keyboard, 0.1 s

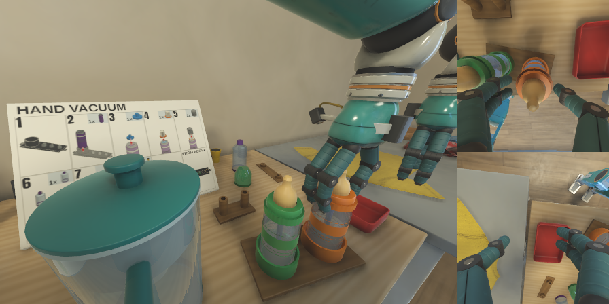R 399 149 295, 0 100 0, -79 0 -61, 76, tips 0 -47 146, 12 46 146, -12 46 147. L 181 154 213, -4 100 2, 93 4 36, 67, tips 0 42 145, 12 -41 146, -12 -41 147. Base. Head -5 21. Camera 1065, 0 35 94, 100 0 0

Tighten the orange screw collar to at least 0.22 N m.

L> s1 q11
